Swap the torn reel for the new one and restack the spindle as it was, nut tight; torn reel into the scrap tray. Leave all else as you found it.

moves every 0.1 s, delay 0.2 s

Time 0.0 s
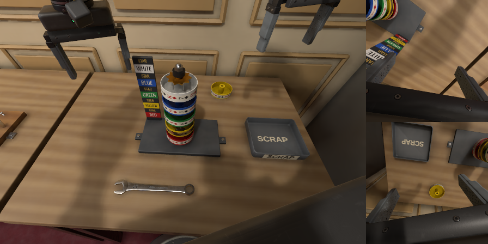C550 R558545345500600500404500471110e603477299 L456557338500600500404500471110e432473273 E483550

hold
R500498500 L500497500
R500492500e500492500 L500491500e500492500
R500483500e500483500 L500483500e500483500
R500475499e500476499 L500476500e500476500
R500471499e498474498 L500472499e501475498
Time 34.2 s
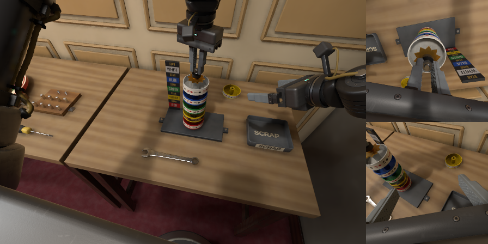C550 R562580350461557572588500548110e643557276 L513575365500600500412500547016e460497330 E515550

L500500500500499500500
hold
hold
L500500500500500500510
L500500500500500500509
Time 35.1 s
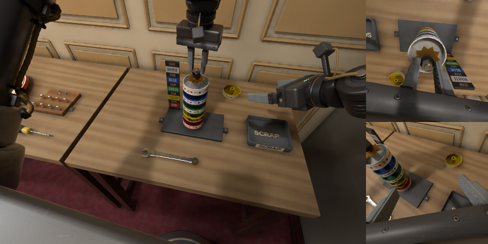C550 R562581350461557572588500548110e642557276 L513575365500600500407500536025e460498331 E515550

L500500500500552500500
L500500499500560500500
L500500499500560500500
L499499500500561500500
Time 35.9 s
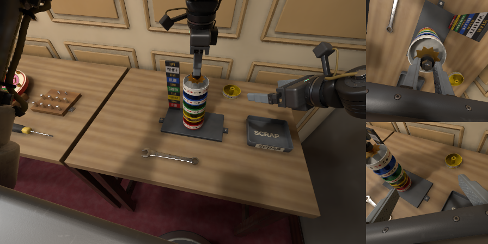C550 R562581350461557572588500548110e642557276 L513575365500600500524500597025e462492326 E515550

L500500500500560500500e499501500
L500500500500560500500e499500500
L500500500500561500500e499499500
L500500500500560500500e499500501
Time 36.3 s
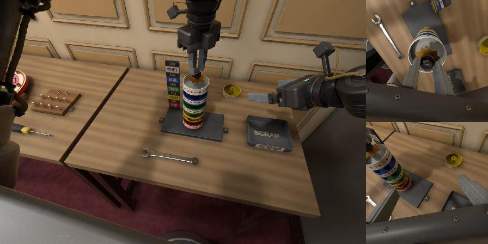C550 R562580350461557572588500548110e642557275 L513575365500600500588500547025e462492326 E515550

L500500500500560500500e499501500
L500500500500561500500e499500500
L500500500500560500500e499500500
L500499500500561500500e499500500
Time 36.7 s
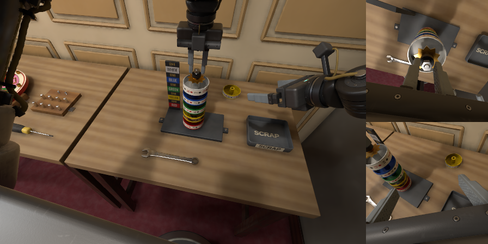C550 R562580350461557572588500548110e642557275 L513575365500600500594500466025e462492326 E515550

L500500500500560500500
L500500500500560500500e500498498
L500500499500560500500e499500501
L500500499500561500500e499501502
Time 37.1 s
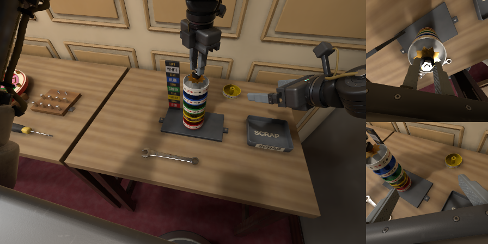C550 R562580350461557572588500548110e642557276 L513575365500600500528500404025e462491325 E515550

L499500500500560500500e500500500
L499500500500561500500e501500499
L500499500500555500500e501500500
L500499500500543500500e501501501
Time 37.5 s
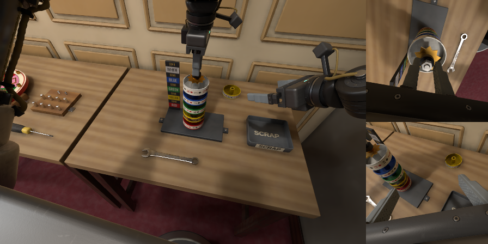C550 R562580350461557572588500548110e643557276 L513575365500600500448500415025e462491325 E515550

L500500500500528500475
L500501500500513500500
hold
hold
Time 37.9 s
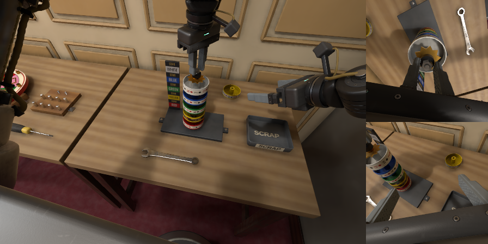C550 R562580350461557572588500548110e643557276 L513575365500600500422500437016e462491325 E515550

hold
hold
L500499500500488500500
L500499500500465500500
L500499500500447500500
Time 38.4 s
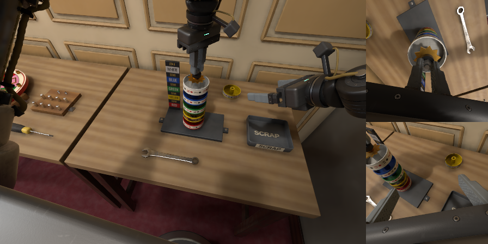C550 R562580350461557572588500548110e643557276 L513575365500600500426500433016e462491326 E515550

L500499500500440500500
L500499500500439500500
L500499500500440500500e498507506
L500499500500440500500e499502502
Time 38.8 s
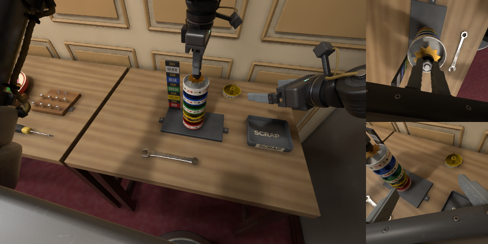C550 R562580350461557572588500548110e642557276 L513575365500600500504500400016e461496329 E515550

L500499500500439500500e500501501
L500499500500439500500e500500500
L500499500500440500500e500499499
L500499500500439500500e500500499
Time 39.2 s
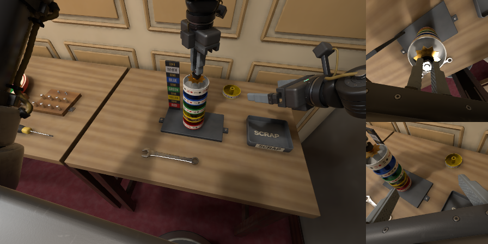C550 R562581350461557572588500548110e643557276 L513575365500600500570500428016e460497330 E515550

L500499500500439500500e500500500
L500499500500440500500e500499499
L500499500500440500500e500499500
L500499500500439500500e501500500
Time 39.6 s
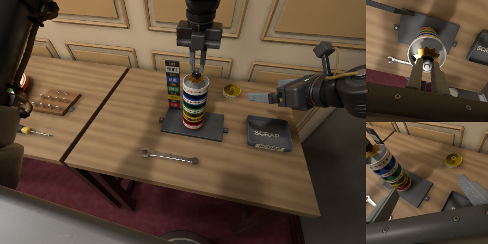C550 R562580350461557572588500548110e643557276 L513575365500600500600500503016e460496330 E515550

L500499500500439500500e501499500
L500499500500439500500e501500500
L500499500500439500500e501500500
L500499500500439500500e501500499
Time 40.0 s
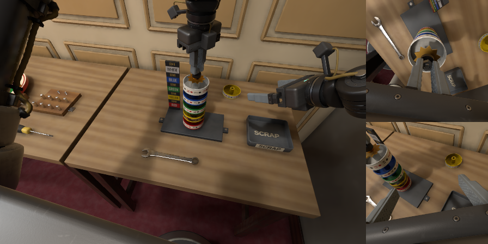C550 R562581350461557572588500548110e643557276 L513575365500600500556500583016e460496330 E515550

L500499500500439500500e501499499
L500499500500440500500e501498499
L500499500500439500500e501499500
L500499500500439500500e501500500
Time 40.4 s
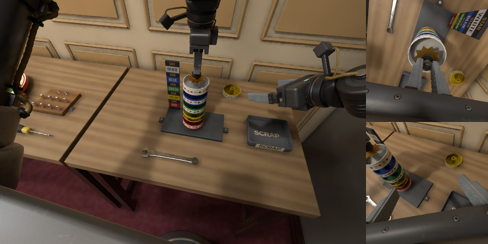C550 R562580350461557572588500548110e643557276 L513575365500600500476500597016e460496330 E515550

L500499500500440500500e501500499
L500499500500446500500
L500499500500457500500
L500499500500472500500
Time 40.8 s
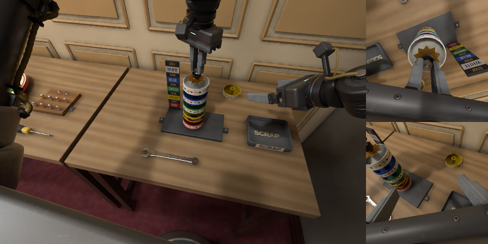C550 R562580350461557572588500548110e642557276 L513574365500600500414500552016e460497330 E515550

L500499500500487500500
hold
hold
L500499500500500500510
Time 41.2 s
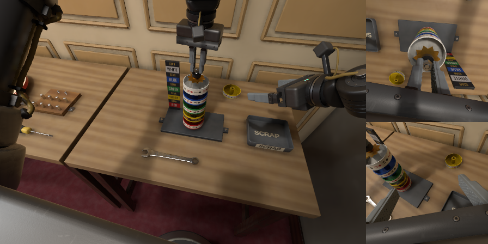C550 R562580350461557572588500548110e642557276 L513574365500600500406500535016e460498331 E515550

L500499500500500500509
hold
hold
L500500499500504500500
L500500499500524500500e501493495
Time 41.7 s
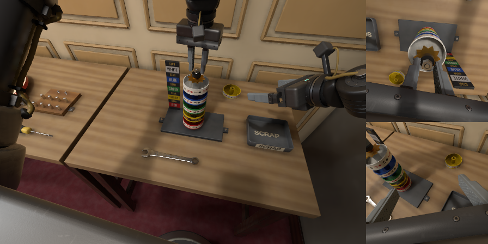C550 R562580350461557572588500548110e642557276 L513574365500600500406500535025e460498331 E515550

L499500500500545500500
L499500500500557500500
L500500499500560500500e504488490
L500500499500560500500
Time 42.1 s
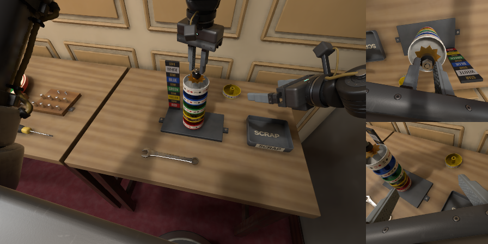C550 R562580350461557572588500548110e642557276 L513574365500600500428500570025e460495329 E515550

L500500500500561500500
L500500500500560500500e502495496
L500500500500560500500e501498499
L500500500500560500500e499501501
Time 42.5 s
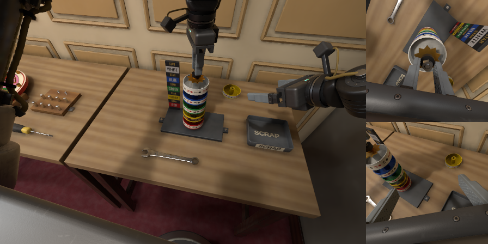C550 R562580350461557572588500548110e642557276 L513574365500600500514500599025e462491326 E515550

L500500500500560500500e499501501
L500500500500561500500e499500500
L499500500500560500500e499499499
L499500500500561500500e499500500
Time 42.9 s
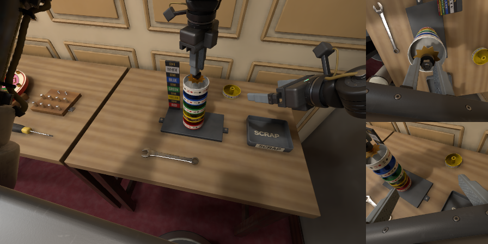C550 R562581350461557572588500548110e642557275 L513575365500600500583500556025e462492326 E515550

L500499500500560500500e499501501
L500499500500560500500
L500500500500561500500e500499499
L500500499500561500500e499500500
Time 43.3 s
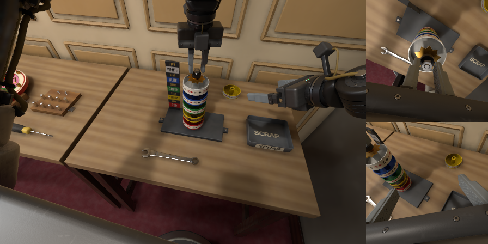C550 R562581350461557572588500548110e643557276 L513575365500600500599500487025e462491326 E515550

L500500499500560500500e499501501
L500500500500561500500e500499499
L500500500500561500500e499500500
L500500500500561500500e499501500
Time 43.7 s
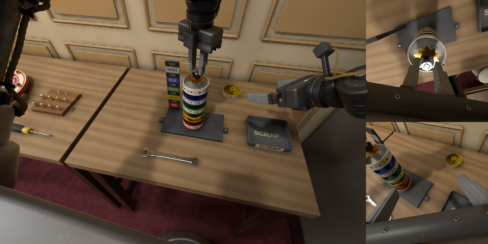C550 R562581350461557572588500548110e642557276 L513575365500600500557500418025e462491326 E515550

L500500500500560500500e500500500
L500500500500560500500e500499499
L500499500500559500500e500500500
L500500500500549500500
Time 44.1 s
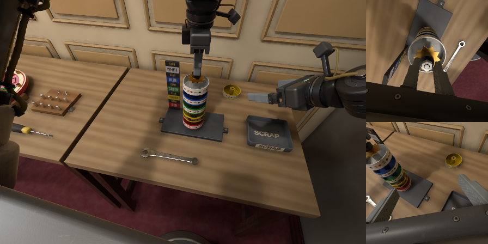C550 R562580350461557572588500548110e642557276 L513575365500600500476500403025e462491325 E515550

L500500500499536500475
L499500499499520500500
L499499500500508500500
L500499500
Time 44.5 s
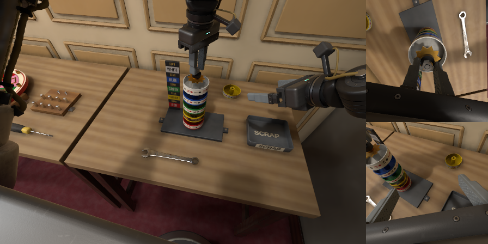C550 R562580350461557572588500548110e642557276 L513575365500600499424500435025e462490325 E515550

hold
hold
L500499500500496500500
L500499500500476500500
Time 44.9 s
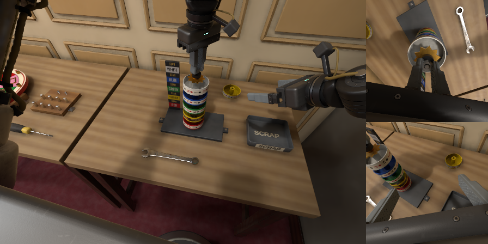C550 R562580350461557572588500548110e643557276 L513575365500600499422500437016e462490324 E515550

L500499500500455500500
L500499500500443500500
L500499500500440500500
L500499500500439500500
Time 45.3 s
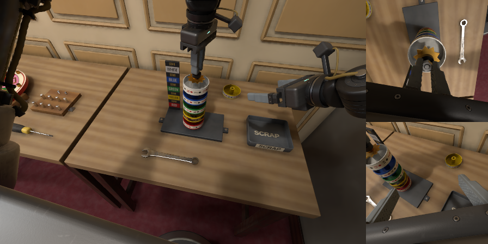C550 R562580350461557572588500548110e643557275 L513574365500600500472500404016e461493327 E515550

L500499500500439500500e498508507
L500499500500440500500e500504503
L500499500500440500500e501501501
L500499500500439500500e501500500
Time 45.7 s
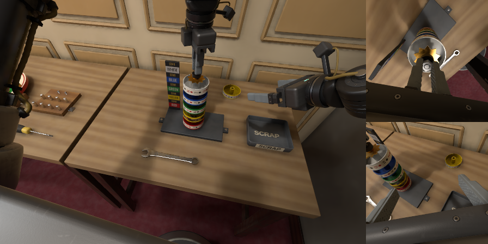C550 R562580350461557572588500548110e643557276 L513574365501600500553500415016e460496330 E515550

L500499500500439500500e501499499
L500499500500440500500e502499499
L500499500500439500500e502497498
L500499500500440500500
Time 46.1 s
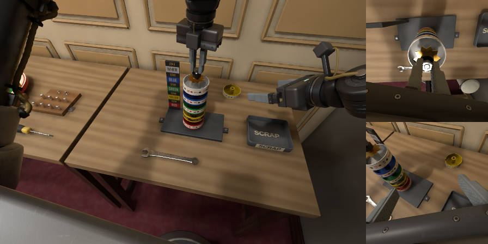C550 R562580350461557572588500548110e643557276 L513574365500600500596500473016e460496330 E515550

L500499500500440500500e501500500
L500499500500439500500e502498498
L500499500500440500500e502499499
L500499500500440500500e501501500
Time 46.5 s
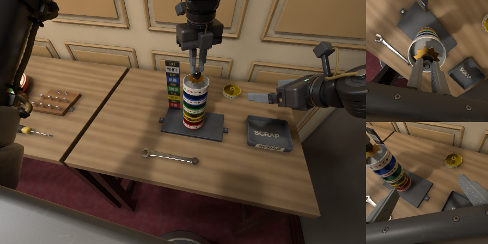C550 R562580350461557572588500548110e643557276 L513574365500600501578500562016e460496330 E515550

L500499500500440500500e501499499
L500499500500439500500e501499500
L500499500500439500500e500500500
L500499500500439500500e500499499
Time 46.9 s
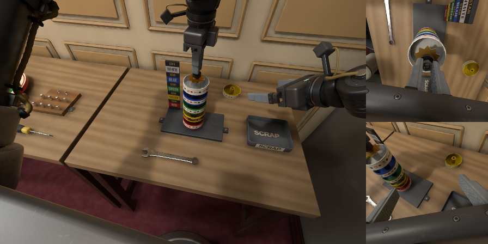C550 R562580350461557572588500548110e643557276 L513574365500600500517500598016e461496330 E515550

L500499500500442500500e501498498
L500499500500458500500e500497498
L500500500500476500500
L500499500500490500500
